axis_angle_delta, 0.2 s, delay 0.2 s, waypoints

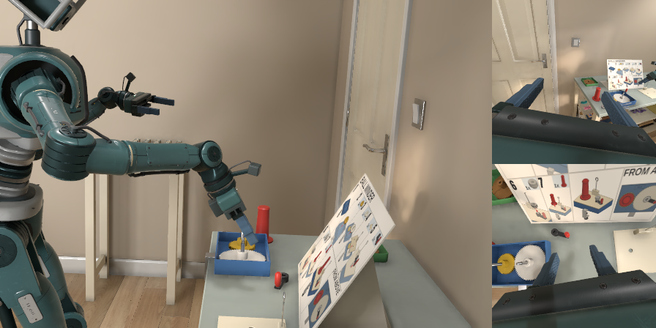R 503 -429 948, 52 -7 -85, -16 -99 -1, 58. L 421 307 1146, 83 -55 -7, -55 -81 -17, 110. Base. Camera 118 -1557 1363, 30 93 -21, 95 -30 5

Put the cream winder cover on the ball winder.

right position: -0.2 -10.0 -0.2; rotation: 0.03 0.16 -0.99 4.0
left position: 0.0 0.0 0.0
base: 0.0 0.0 0.0
